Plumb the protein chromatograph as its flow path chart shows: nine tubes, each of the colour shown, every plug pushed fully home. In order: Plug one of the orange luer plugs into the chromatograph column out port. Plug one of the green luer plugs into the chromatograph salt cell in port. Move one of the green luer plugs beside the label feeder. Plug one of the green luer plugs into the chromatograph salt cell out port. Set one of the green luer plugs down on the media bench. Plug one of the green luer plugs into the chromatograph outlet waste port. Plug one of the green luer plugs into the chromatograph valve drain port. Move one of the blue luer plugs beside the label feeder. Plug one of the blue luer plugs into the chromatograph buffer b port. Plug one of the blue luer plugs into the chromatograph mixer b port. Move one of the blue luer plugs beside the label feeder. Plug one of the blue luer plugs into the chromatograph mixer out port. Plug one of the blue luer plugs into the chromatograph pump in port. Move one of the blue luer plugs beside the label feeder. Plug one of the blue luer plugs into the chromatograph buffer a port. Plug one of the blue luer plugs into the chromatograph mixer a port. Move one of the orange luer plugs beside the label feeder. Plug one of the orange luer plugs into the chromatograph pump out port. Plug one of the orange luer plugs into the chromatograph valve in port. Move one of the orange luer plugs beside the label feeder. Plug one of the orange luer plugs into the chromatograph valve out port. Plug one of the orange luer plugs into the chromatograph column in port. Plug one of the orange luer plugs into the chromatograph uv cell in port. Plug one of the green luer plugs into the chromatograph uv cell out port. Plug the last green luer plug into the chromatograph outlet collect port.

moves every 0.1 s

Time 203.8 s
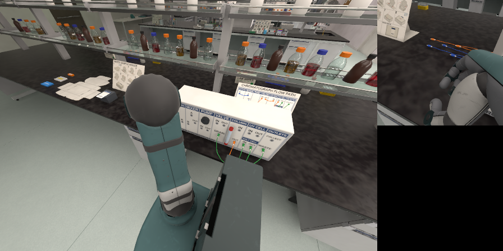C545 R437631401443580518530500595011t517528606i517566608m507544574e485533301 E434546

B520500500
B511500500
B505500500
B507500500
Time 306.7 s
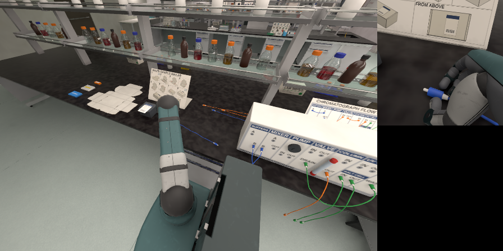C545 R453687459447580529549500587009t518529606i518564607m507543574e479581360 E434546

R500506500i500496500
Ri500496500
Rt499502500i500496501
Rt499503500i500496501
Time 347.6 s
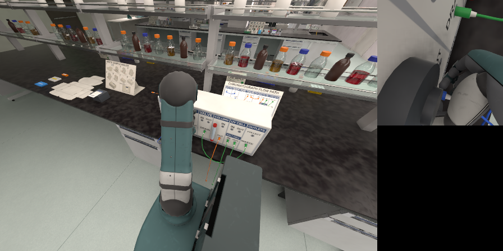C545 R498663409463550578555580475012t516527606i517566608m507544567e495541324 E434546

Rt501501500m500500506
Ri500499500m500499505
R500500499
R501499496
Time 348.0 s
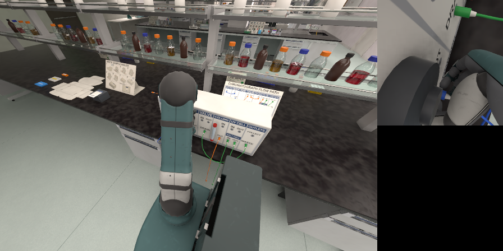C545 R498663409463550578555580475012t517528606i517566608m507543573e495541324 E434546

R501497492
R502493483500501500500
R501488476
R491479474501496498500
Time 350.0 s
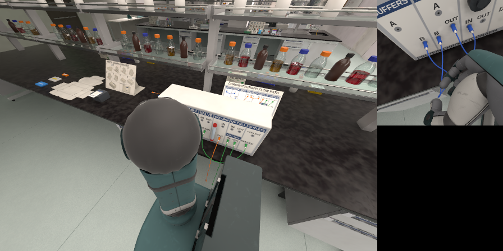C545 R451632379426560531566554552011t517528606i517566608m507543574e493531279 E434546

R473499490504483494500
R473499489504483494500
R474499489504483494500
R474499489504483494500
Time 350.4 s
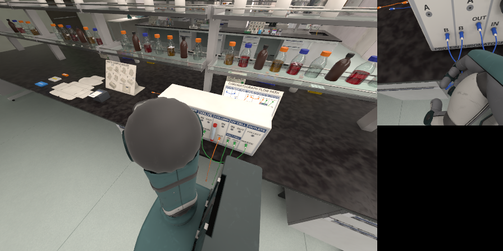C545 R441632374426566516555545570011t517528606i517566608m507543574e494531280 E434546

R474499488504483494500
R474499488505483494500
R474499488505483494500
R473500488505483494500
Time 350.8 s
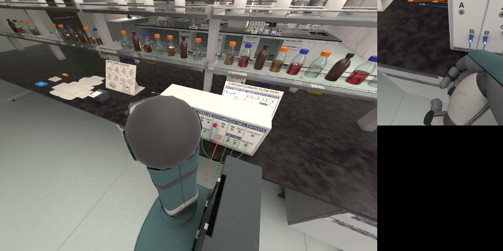C545 R431631369431572503539535585011t517528606i517566608m507543574e493531281 E434546

R473500488505483494500
R473499488505483495500
R473499488505483495500
R473499488506483495500
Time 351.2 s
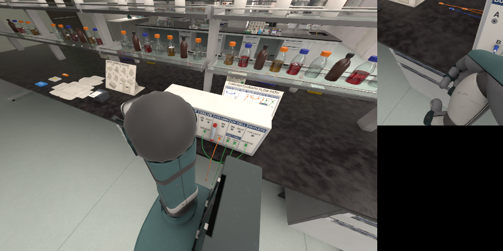C545 R420631364438578492519525595011t517528606i517566608m507543574e492531284 E434546

R473500488506483495500
R473499488506483495500
R473499488506483495500
R472499488506483495500
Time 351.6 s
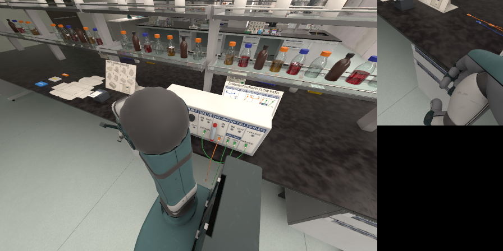C545 R411632359446583486499516599011t517528606i517566608m507543574e489531287 E434546

R472499488507483495500
R472499487507484496500
R473499487507484496500
R473500487507484496500
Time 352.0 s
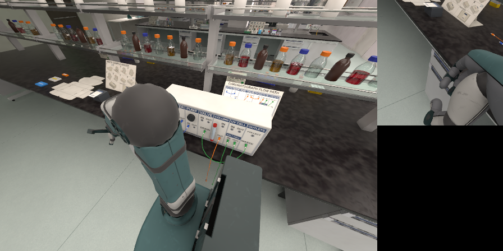C545 R399631354458589482473506596011t517528606i517566608m507543574e485532290 E434546

R472500487507484496500
R471499486507484496500
R472499486508483496500
R473500486508483496500
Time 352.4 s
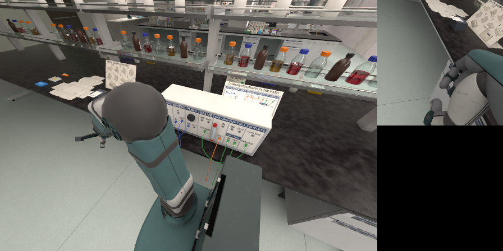C545 R389631349467593483453499588011t517528606i517566608m507543574e480533292 E434546

R472500486508484496500
R473500487508485497500
R475499488507486498500
R481499490506489498500
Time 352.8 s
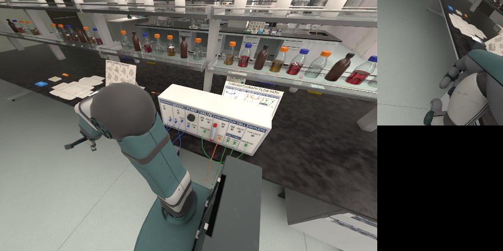C545 R378632345476596488434492575011t517528606i517566608m507543574e474534294 E434546

R486500492504492499500
R492500495502496500500
hold
R500500499500500500500
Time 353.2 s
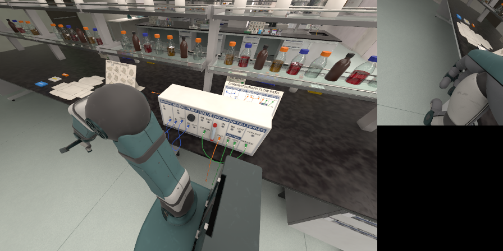C545 R373631342479597492427490567011t517528606i517566608m507543574e472534295 E434546

hold
hold
B506500500
B516500500
B528500501
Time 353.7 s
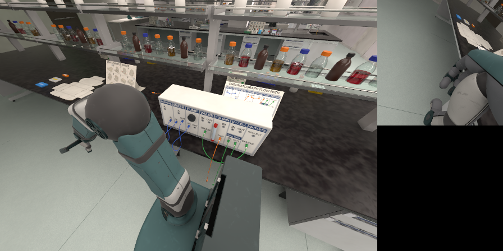C545 R373631342479597492427490567011t517528606i517566608m507543574e471534295 E434546

B538500502
B548500502
B555500502
B561500502
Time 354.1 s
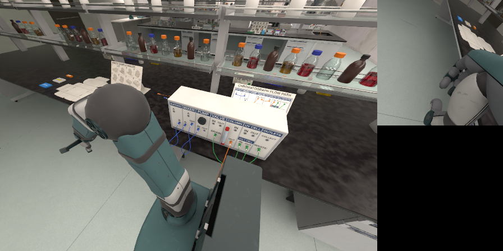C545 R373631342479597491427490567011t517528606i517566608m507543574e472534295 E434546

B566500503
B568500503
B567500502
B564500502
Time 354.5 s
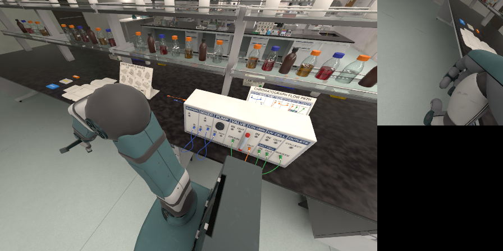C545 R373632342479597491427490567011t517528606i517566608m507543574e472534294 E434546

B559500502
B553500502
B545500502
B535500501
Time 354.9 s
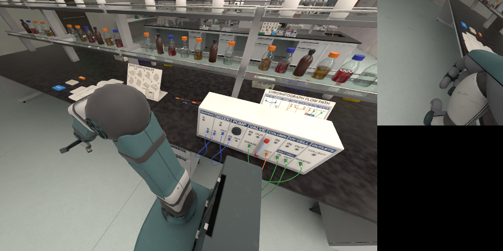C545 R374632342479597491427490567011t517528606i517566608m507543574e472534294 E434546

B524500501
B512500500
B507500500
B511500499
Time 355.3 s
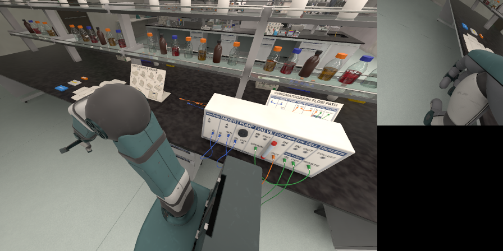C545 R373631342479597491427490567011t517528606i517566608m507543574e472534295 E434546

R499500500 B523500499
B535500500
B545500500
B553500500
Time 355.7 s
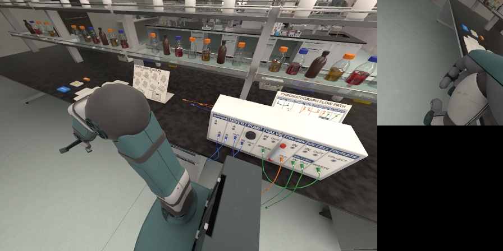C545 R373631342479597491427490567011t517528606i517566608m507543574e472534295 E434546

B559500500
B564500501
B567500500
B567500500
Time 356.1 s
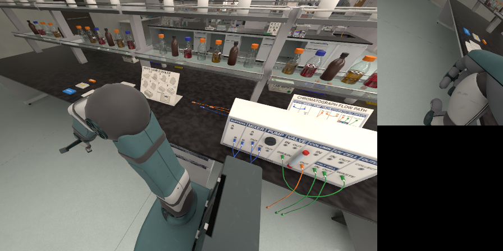C545 R373631342479597491427490567011t517528606i517566608m507543574e472534295 E434546

B564500500
B560500500
B554500500
B546500500
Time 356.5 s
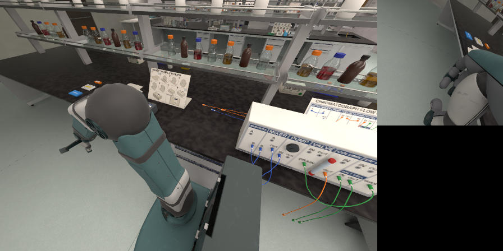C545 R373632342479597491427490567011t517528606i517566608m507543574e472534294 E434546

B536500500
B524500500
B512500500
hold
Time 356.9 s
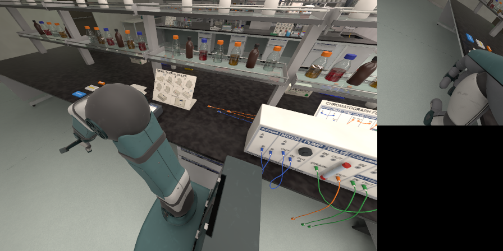C545 R373632342479597491427490567011t517528606i517566608m507543574e472534294 E434546

hold
hold
hold
hold
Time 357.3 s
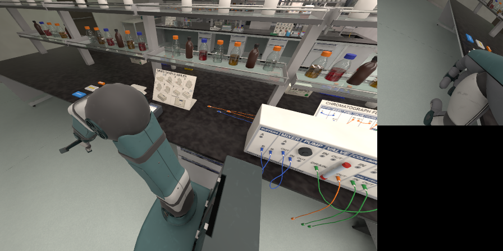C545 R373632342479597491427490567011t517528606i517566608m507543574e472534295 E434546

B500500496
B501500490
B501500483
B501500477
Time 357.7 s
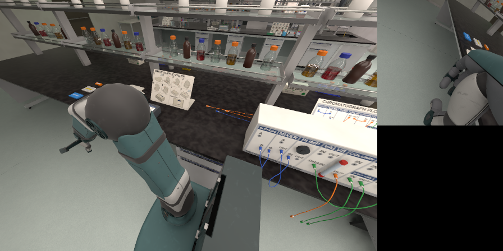C545 R373632342479597491427490567011t517528606i517566608m507543574e472534295 E434546

B501500470
R501500501 B502500464
B503500458
B503500452
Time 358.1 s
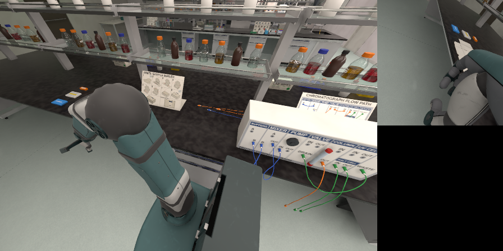C545 R373632342479597492427490567011t517528606i517566608m507543574e472534295 E434546

B503500446
B503500441
B503500437
R500500501 B504500433
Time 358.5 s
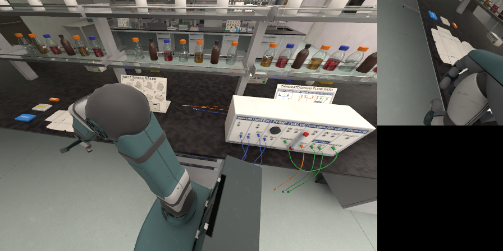C545 R373632342479597491427490567011t517528606i517566608m507543574e472534295 E434546

B504500428
B504500424
B504500421
B504500419
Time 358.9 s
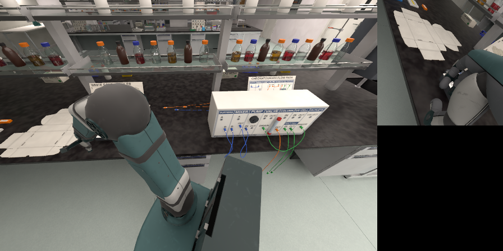C545 R373631342479597492427490567011t517528606i517566608m507543574e472534295 E434546

B505500417
B505500415
B505500414
B505500413
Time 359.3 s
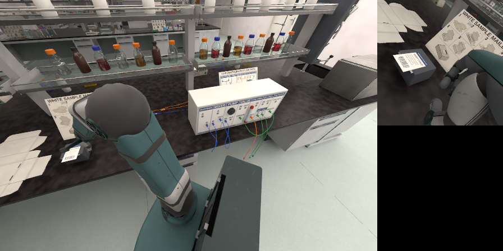C545 R373632342479597492427490567011t517528606i517566608m507543574e472534295 E434546

B505500413
R500500501 B504500413
B504499414
B505499415
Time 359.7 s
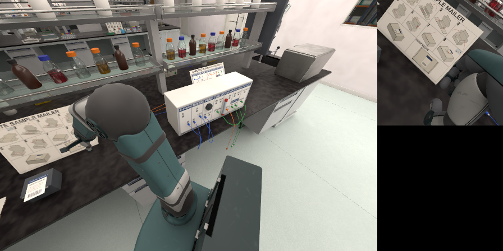C545 R373631342479597492427490567011t517528606i517566608m507543574e472534295 E434546

B505500418
B505500421
B504500423
B504500427
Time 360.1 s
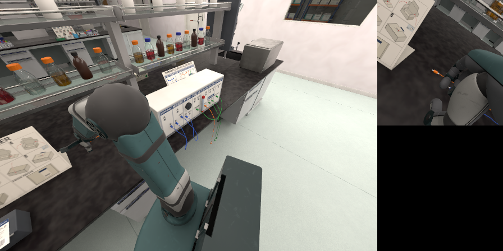C545 R373632342479597492427490567011t517528606i517566608m507543574e472534295 E434546

B504500431
B504500436
R500500500 B503500440
B503500445
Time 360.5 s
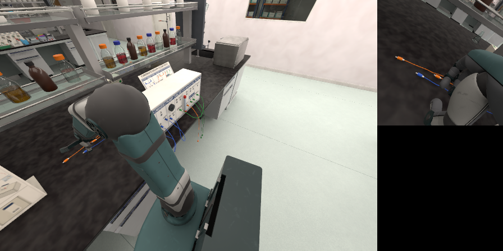C545 R373632342479597492427490567011t517528606i517566608m507543574e472534295 E434546

B503500451
R500500500 B503500457
B502500463
B502500469
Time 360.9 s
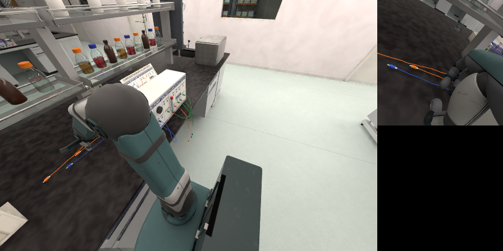C545 R373632342479597491427490567011t517528606i517566608m507543574e472534295 E434546

B501500475
R500500499 B501500481
B501500488
hold
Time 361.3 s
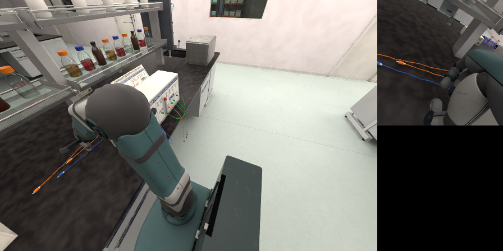C545 R373631342479597491427490567011t517528606i517566608m507543574e472534295 E434546

R499500500
hold
hold
hold
R489507498500498499500
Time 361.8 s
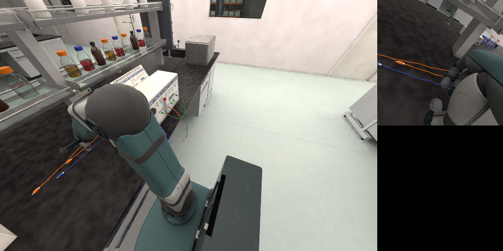C545 R373632342479597491427490567011t517528606i517566608m507543574e472534295 E434546

R478514495501495498500
R466522492501493497500
R460525490501491496500
R456527489502491496500
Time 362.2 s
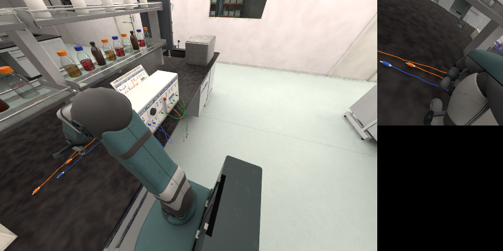C545 R361640339484598491420493560011t517528606i517566608m507543574e459539299 E434546

R454528488502491497500
R454529488502491497500
R454529489502491496500
R455531489502492497500
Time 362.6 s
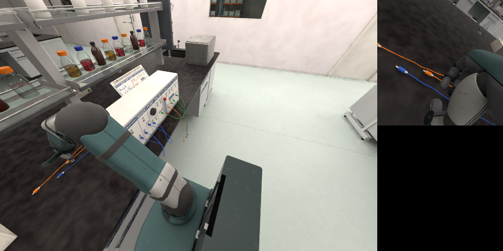C545 R342652334492599492412497548011t517528606i517566608m507543574e441551303 E434546

R456532490501493498500
R458535493501494498500
R461537495501495499500
R466539498501496500500
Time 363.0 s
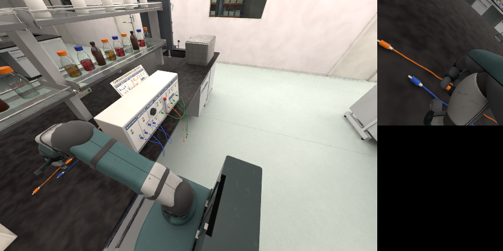C545 R324667331497600493408500540011t517528606i517566608m507543574e425568305 E434546

R472537500501498500500
R479530502
R486521502
R493511501500500501500
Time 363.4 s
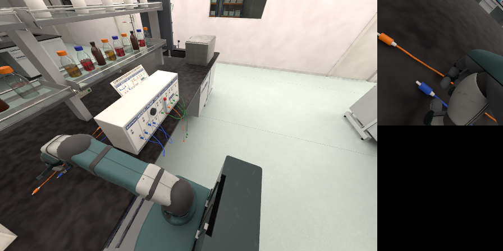C545 R315680332498600493407501538011t517528606i517566608m507543574e417583306 E434546

hold
hold
hold
hold
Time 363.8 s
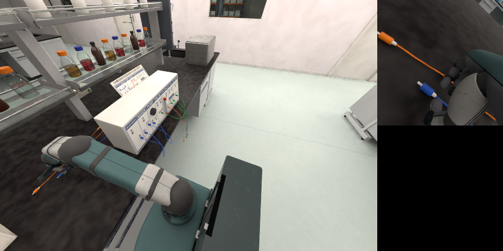C545 R314681332497600493407500538011t517528606i517566608m507543574e416584306 E434546

R495504499499502501500
R491509497497503501500
R491513497497503501500
R494513498
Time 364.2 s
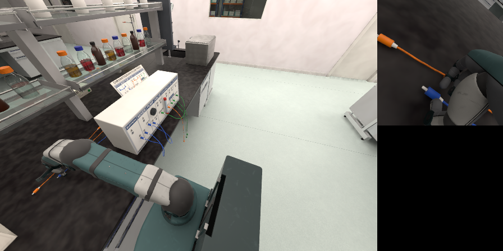C545 R312684331496599490409501541011t517528606i517566608m507543574e415588306 E434546

R498511499
R500508500t501504500i501495500
R500506500
R500504500i500495500
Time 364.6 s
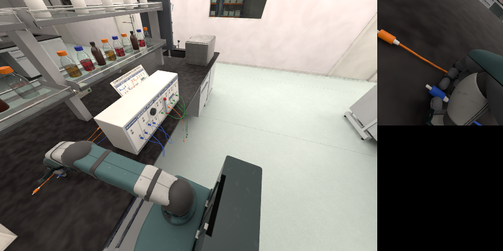C545 R310687331495599490409500541007t518531606i518562607m507543574e414591306 E434546

Rt500503500i500495500
hold
R501504500i501495500
Rt500503501i501496501
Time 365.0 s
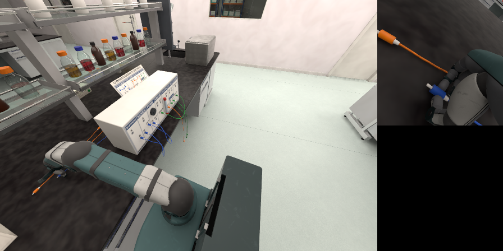C545 R310687331495599490409500541003t518533606i518558607m507543574e414591306 E434546

Rt500499500i500500501
Rt500503498i500497498m500500499
R501501500t501507496i501494496m500500497
R501496500t501510495i502491495
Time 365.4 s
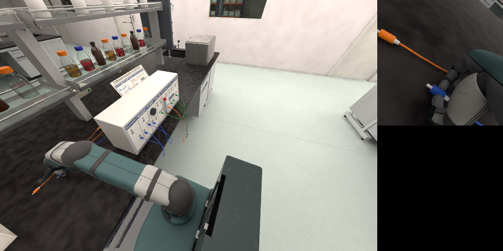C545 R311687331496599490409500541001t518534605i519557607m507543572e414591306 E434546

R500490500t501508496m500500497
R500486500t501509497i502491496m500500497
R500484500i501491496m500500497
R500484500m500500497
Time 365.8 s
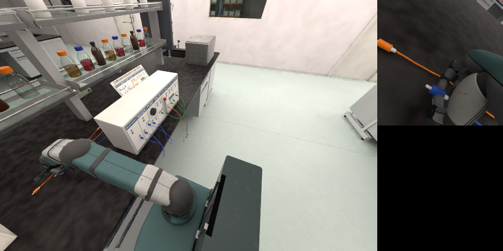C545 R311682331496599490409500541000t518535605i521557607m507543569e415587306 E434546

R500490500t501510496i500490495m500500497
R500496500
Rm500500497
hold
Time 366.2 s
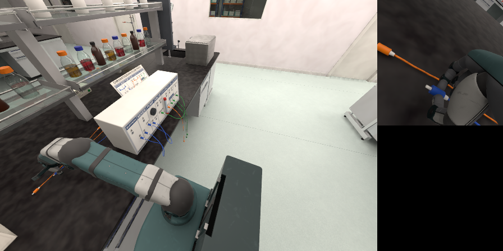C545 R311680330496599490409500541000t517535606i520556608m507543565e415586306 E434546

R500499500t502512494i501488493m500501498
R501494501500501501500t503516491i502484490
R502489501500501502500t503517490i502484489m500501499
R502484501501500503500t503518490i503483489m500501499
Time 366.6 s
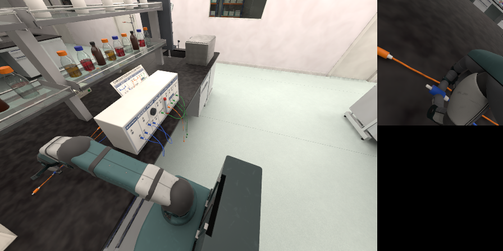C545 R311677331494599490409499542000t518535606i519556607m507544563e416584306 E434546

R502481502501500503500i504483489
R503480502501500503500
R503479502501500503500
R503476502501500504500
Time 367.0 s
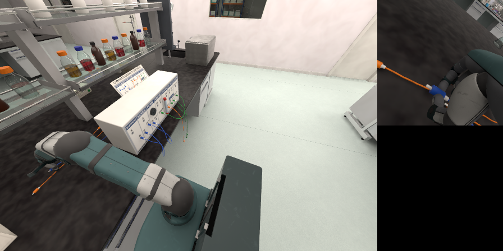C545 R312668332489599492410493542000t517535605i519556608m507545563e419577305 E434546

R503472502501501504500
R504466502501501505500
R505462502502500506500
R505461502502500506500
